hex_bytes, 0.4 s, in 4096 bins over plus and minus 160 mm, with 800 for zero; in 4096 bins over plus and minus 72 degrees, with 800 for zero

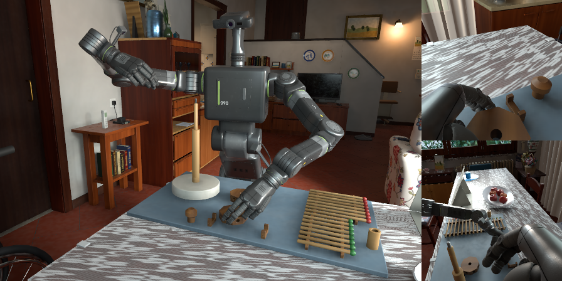R -202 67 1031, 52 76 39, 67 -9 -74, 25, tips 15 27 125, 23 67 125, 6 67 125, -10 40 66, -22 39 60. L 77 433 828, -50 82 28, 49 0 87, 75, tips 15 -3 125, 24 -92 126, 6 -92 125, -10 -40 61, -21 -39 55. Base. Camera 476, 0 24 97, 100 -1 0

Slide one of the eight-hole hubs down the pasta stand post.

800800800800800800BEA800800800800800800800800800800800800800800800B428D15827D77C58516008008008008008008008008008008027F67DA7F77FF7E1800800800
